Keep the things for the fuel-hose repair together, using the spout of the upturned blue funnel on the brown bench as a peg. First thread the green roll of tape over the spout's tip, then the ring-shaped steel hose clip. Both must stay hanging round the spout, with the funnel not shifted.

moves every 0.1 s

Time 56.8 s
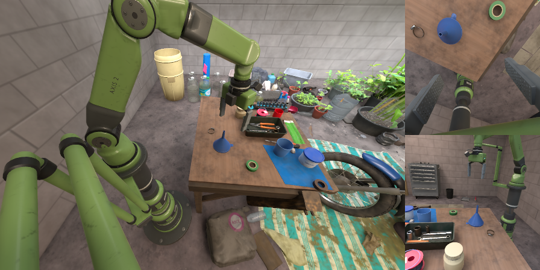C548 R528594352500600500564500423104

R500500500500500500479
R503504499
R507510498
R514519497500502499500
R521527495501505498500
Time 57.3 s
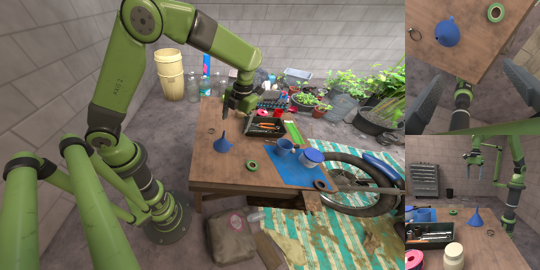C548 R532599351501600500563500422092

R528535493502509496500
R533541492503513494500
R535544493503515493500
R536545492503515493500
R535545492503515494500
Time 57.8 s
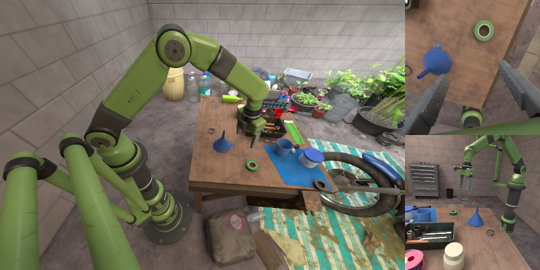C548 R548619348510599503544499410083

R534546492503515493500
R532547493502515493500
R531548493502515493500
R528549493503514494500
R523548494503512494500
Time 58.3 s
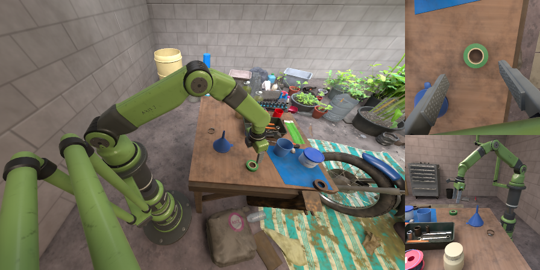C548 R563643344521598504521500402083

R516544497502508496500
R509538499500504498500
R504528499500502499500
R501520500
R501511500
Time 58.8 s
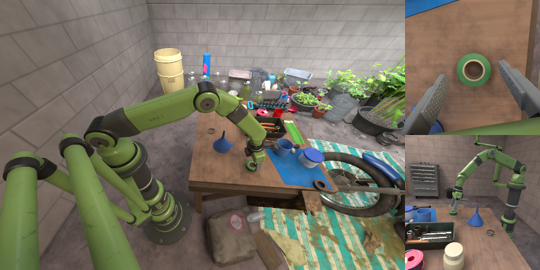C548 R566658343524597504515500401083

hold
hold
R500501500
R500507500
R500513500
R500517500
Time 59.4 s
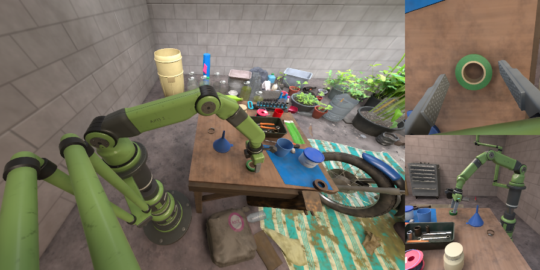C548 R567662343524597504515500401083

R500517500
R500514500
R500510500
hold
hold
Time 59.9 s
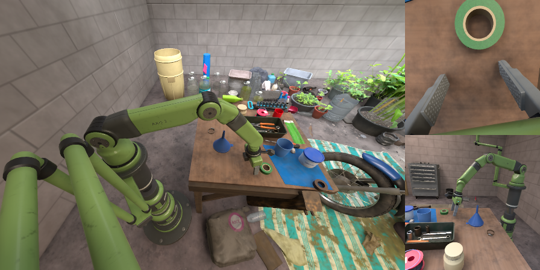C548 R566667343524597504515500401083

R501500500
hold
hold
R500493500
R500486500
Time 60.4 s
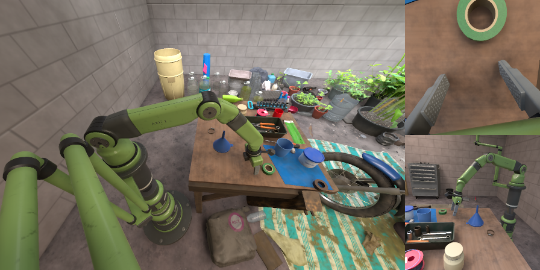C548 R567666343524597504515500401083

R500477500
R501474499500500499500
R507475497500500495500
R514483494501501491500
R522491491502502487500
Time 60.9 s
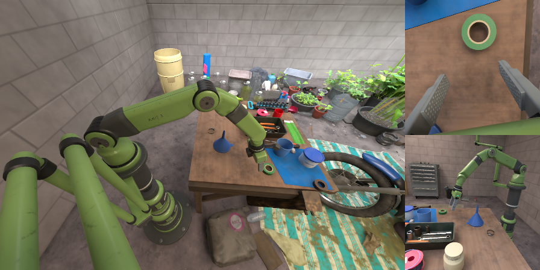C548 R570655342532595504514500401083

R526496489502503485500
R527499490502503484500
R526502491502502485500
R519504494501501489500
R512506497
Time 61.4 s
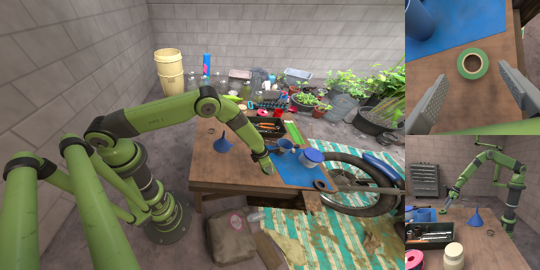C548 R582656338552585505511500401083

R505505500
hold
hold
hold
R503505500
R507510501
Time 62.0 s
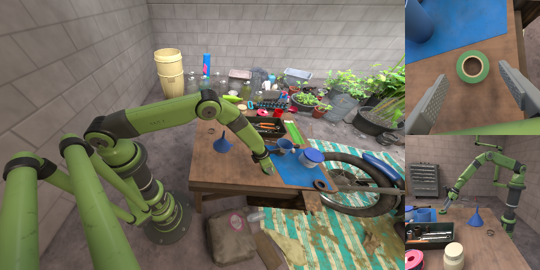C548 R583658338553585505511500401083

R510516501
R511517502
R509516501
R508513501
R506510501
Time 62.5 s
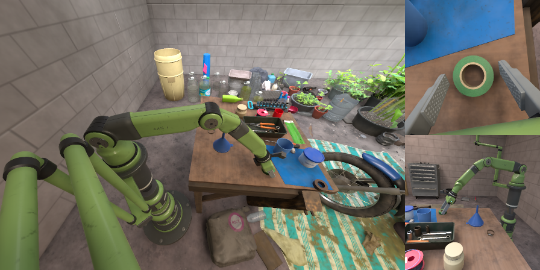C548 R588665339552585505511500401083

R505507500
hold
R501501500
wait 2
R500500500500500500460
R500500500500500500460
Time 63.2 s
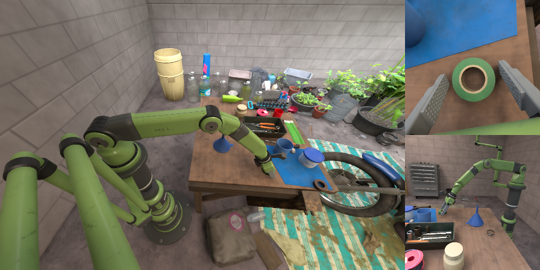C548 R589666339553585505511500401083

R500500500500500500460
R500500500500500500460
R500500500500500500460
R500500500500500500490
R500500500500500500490
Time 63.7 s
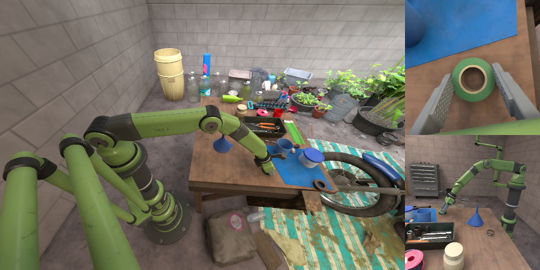C548 R589666339552585505511500401061

R500500500500500500490
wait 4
R495492499
R490484500501500500500
R482471502501499500500
R475464507500498500500
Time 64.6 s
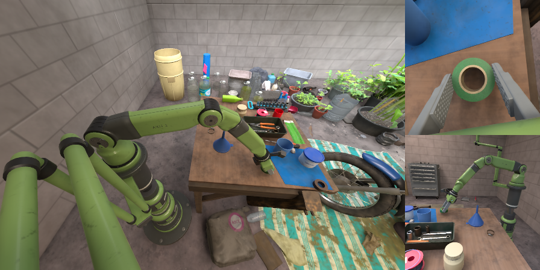C548 R585661339553585506511500401061

R468459516498495500500
R464460525498492500500
R463461531498490500500
R463463534499490500500
R461466537499490500500
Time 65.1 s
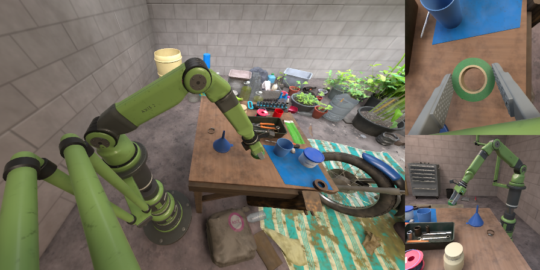C548 R568641350552585510523497403061

R459469538499489500500
R455475539499489500500
R454481539500489500500
R452488540500489501500
R453492538501490501500
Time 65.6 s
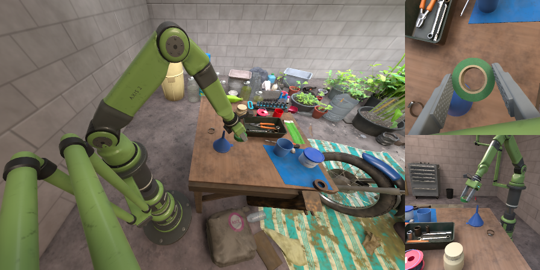C548 R547630368550585519540496409061

R458497533502492501500
R464500528502495502500
R475501520502497502500
R483501514
hold
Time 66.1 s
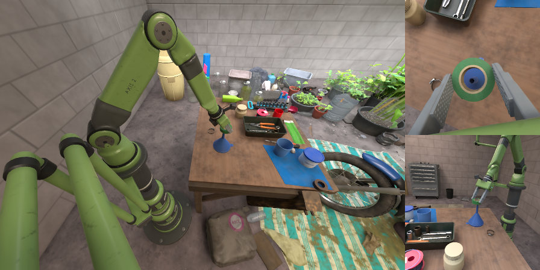C548 R531629380547585525548500412061

hold
R499500500
hold
hold
R500508500
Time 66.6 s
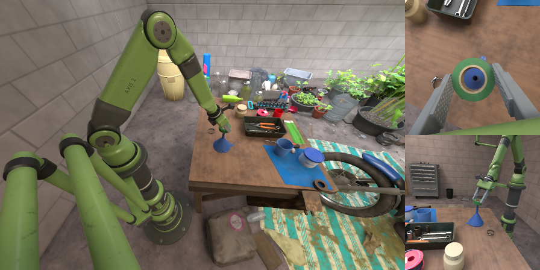C548 R530629380546585525548500412061

R500517500
R500526501
R500531500
R500532500
R500529500
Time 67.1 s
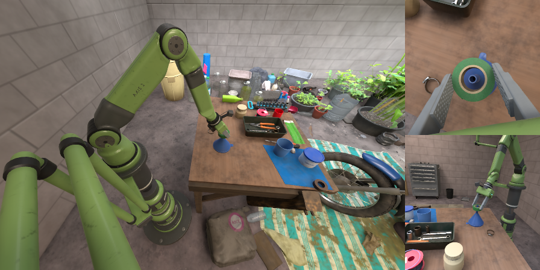C548 R530642380546585525548500412061

R500523500
R500518500
R500513500
R500509500
R500505500
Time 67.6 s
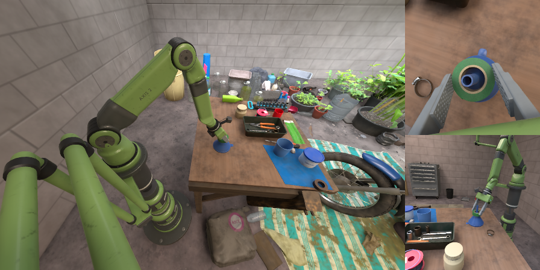C548 R530650380546585525548500412061

hold
hold
hold
R499500500500500500516
hold
R500500500
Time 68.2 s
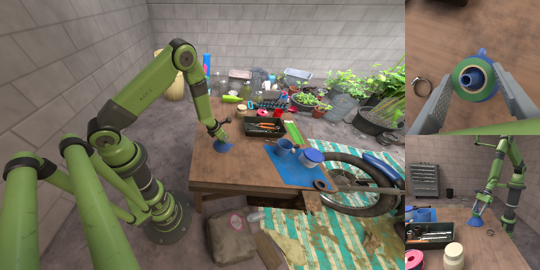C548 R530651380547585525548500412063

hold
hold
hold
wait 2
R500492500
R500481500
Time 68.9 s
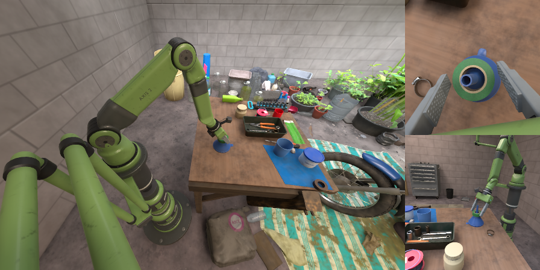C548 R530649380547585525548500412077

R499467501501499501500
R498457503500499501500
R496449508499498502500
R493448515498496503500
R489456525497494504500
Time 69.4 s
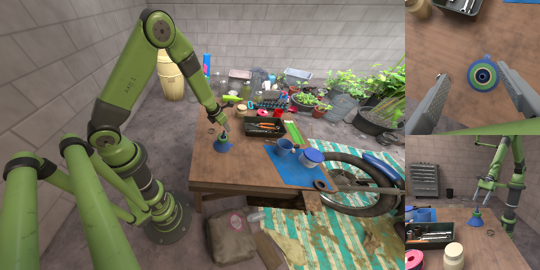C548 R528627384543587526551500414077

R484468533497492505500
R480487540497491506500
R478503543497491507500
R480522540496491507500
R482536534495492507500
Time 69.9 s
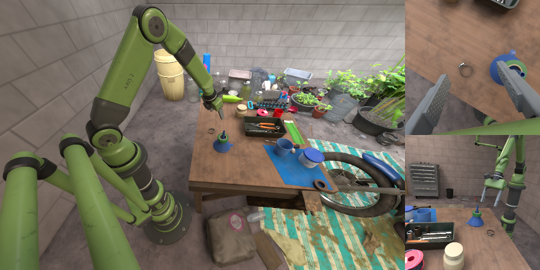C548 R519626403530592525563501423077

R486549525494492507500
R489556518494492507500
R492558511494492506500
R494556506495494504500
R496549503497496503500
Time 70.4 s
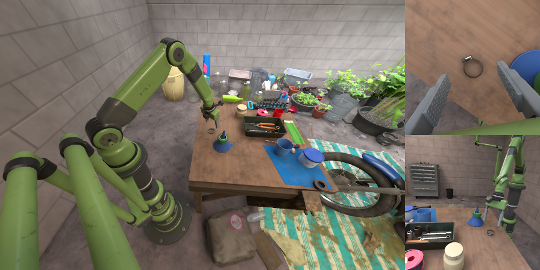C548 R514653410518597518572500431077

R498540502
R500528502
R500518501499500500500
R500509501
R500503500500500500500
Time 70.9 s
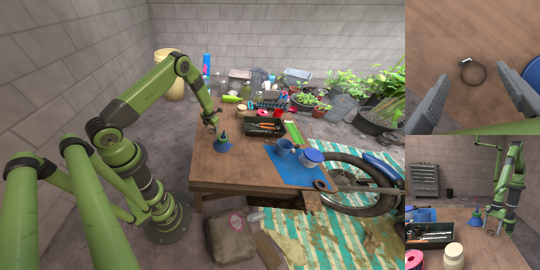C548 R514664411516597517573500431077

R500500500
hold
hold
R500504500500500500479
R500508500
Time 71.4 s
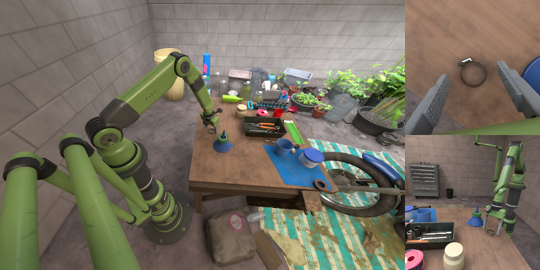C548 R514665411516597518573500431077

R500510500
R500508500
R500506500
R500505500
hold
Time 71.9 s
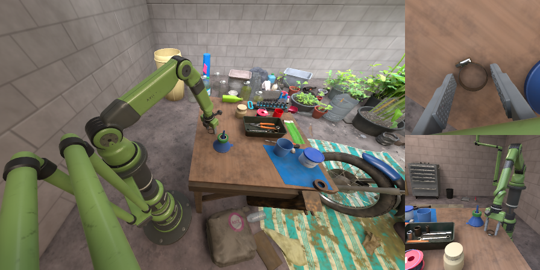C548 R514668411516597518573500431056

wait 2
R500500500500500500460
R500500500500500500460
R500500500500500500460
R500500500500500500460
R500500500500500500460
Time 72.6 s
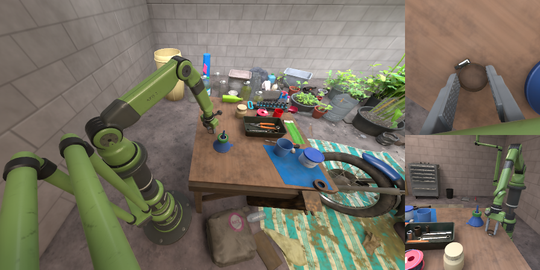C548 R514668411516597518573500431042

R500500500500500500490
R500500500500500500490
R500500500500500500490
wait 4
R500492500
R500482500
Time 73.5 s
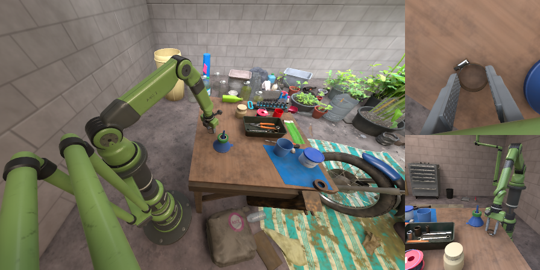C548 R514667411517597518573500431041

R502468497500502500500
R504458493500504500500
R507450486500508500500
R509448481500511500500
R513449473499512500500
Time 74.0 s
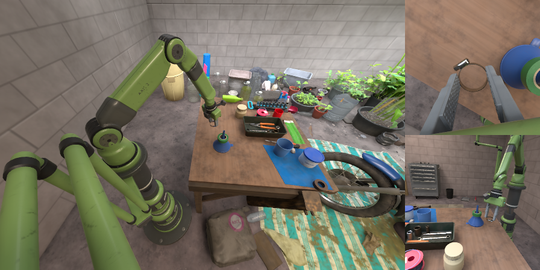C548 R517645405519597516564500423041

R516455467499512500500
R520465460500512500500
R521476457500511500500
R520486459500508500500
R517494466499504500500
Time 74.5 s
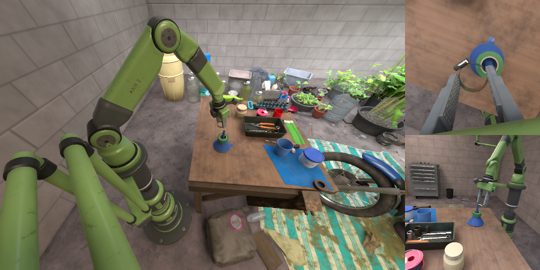C548 R526631386521597513550500414041

R513499475499502500500
R508501484
R504501492
hold
hold
R500500500
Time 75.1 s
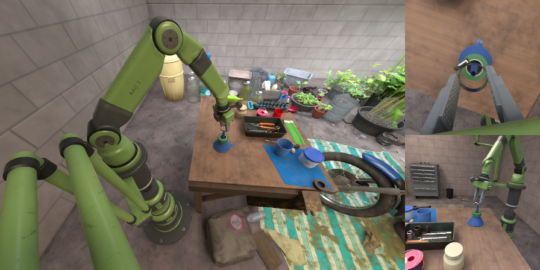C548 R529631380521597512549500413041

hold
R500503500
R500509500
R500517501
R500523501
R500525501
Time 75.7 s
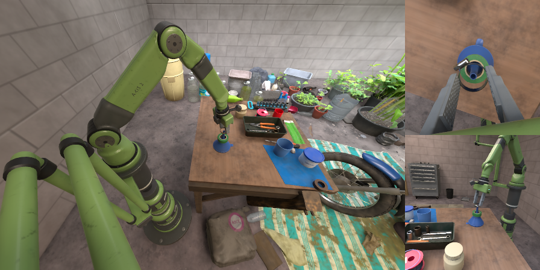C548 R529637380521597512549500413041

R500523500
R500520500
R500517500
R500512500
R500509500
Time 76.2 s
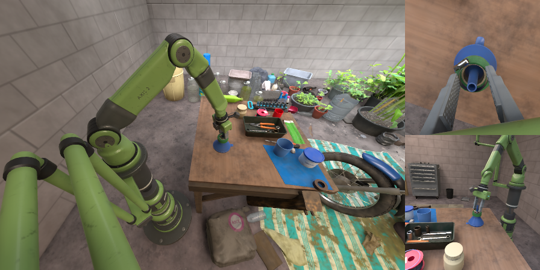C548 R529646380521597512549500413041

R500505500
hold
hold
hold
R500500500500500500513
hold
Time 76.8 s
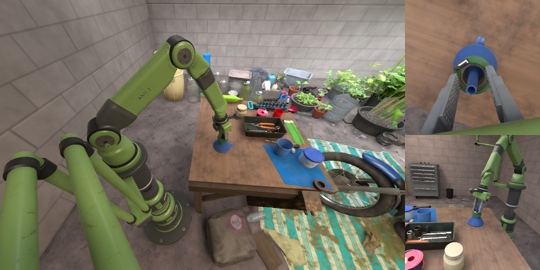C548 R529648380521597512549500413043

hold
hold
hold
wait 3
R500493500500500500540
R500484500500500500540
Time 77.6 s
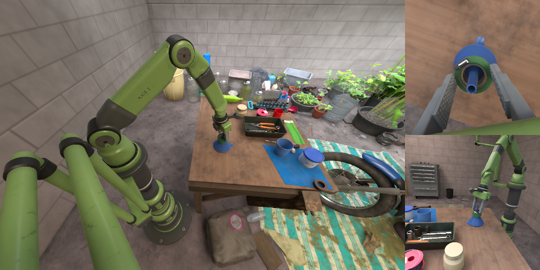C548 R529646380521597512549500413059

R500472500500500500540
R499463499500500500540
R495457497
R490457494
R484464492
